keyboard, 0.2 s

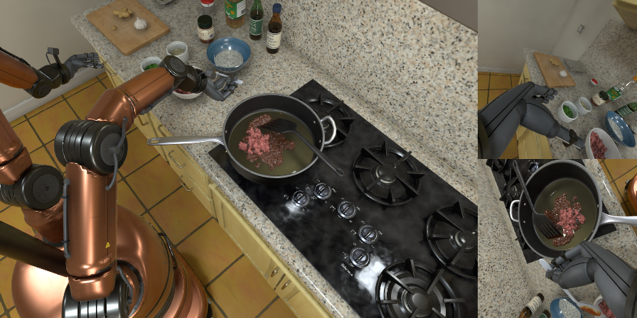R -18 703 660, 71 13 69, 17 92 -35, 0, tips 14 33 104, 18 42 105, 3 43 104, -10 43 100. L -472 751 798, 87 30 39, 48 -31 -82, 81, tips 13 10 103, 18 -89 104, 3 -89 105, -11 -90 102. Camera 962, -1 87 49, 100 1 0

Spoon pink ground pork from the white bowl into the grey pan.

R> a27 f20 w27 i2 e1 j2
